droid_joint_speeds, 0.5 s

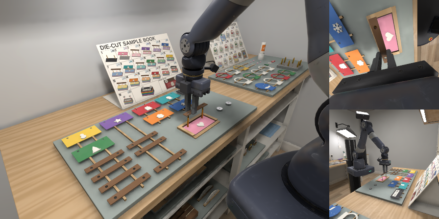R joints -15 35 99 0 45 83, 453 102 89, 1 0 -100, -93 -36 0, 17. Torso joints 499. Base. Camera -64 402 428, 81 -31 -50, -37 -93 -2

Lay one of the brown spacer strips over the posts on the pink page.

[0.01, 0.01, 0.00, 0.00, 0.00, -0.01, 0.88, 0.000, 0.000, 0.000, 0.000]
